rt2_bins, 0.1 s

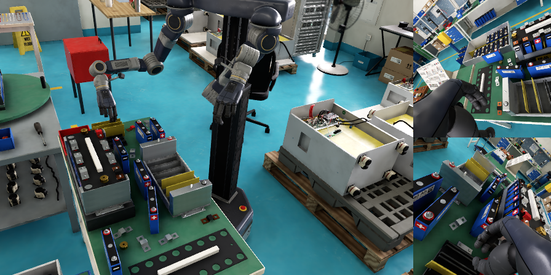R 416 -361 145, 1 0 -100, 49 87 0, 13, tips 15 33 124, 24 61 126, 6 61 125, -10 41 66, -21 39 60. L 411 230 356, 0 0 -100, -100 0 0, 40, tips 15 -19 124, 24 -74 126, 6 -74 125, -10 -40 66, -21 -39 59. Base. Camera 1357 713 962, -72 -42 -55, -53 84 6

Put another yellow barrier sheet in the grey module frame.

0 127 121 119 128 128 128 220 128 128 128 128 128 128 128 128 128 128 128 128 128 128 128 128 128 128 128 128 128 148 128 128 128 128 128 128 128 128 128 128 128 128 128 128 128 128 128 128
